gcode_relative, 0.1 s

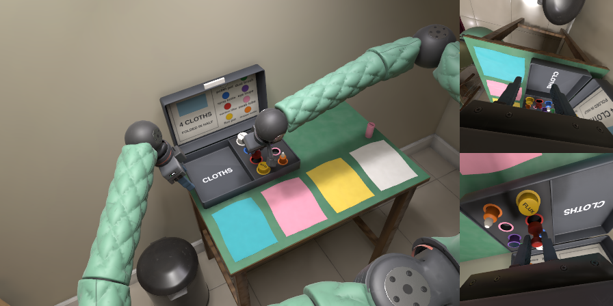R 665 309 95, 47 6 -88, -13 99 0, 21. L 580 553 155, 4 -34 -94, 99 12 0, 59. Camera -104 559 959, 66 -14 -73, -30 -95 -9

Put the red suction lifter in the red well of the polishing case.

T1 G91 G1 X0.4 Y0.5 Z-3.3 A0.0 B0.0 C0.0 S17.2
T2 G91 G1 X0.0 Y0.2 Z-0.1
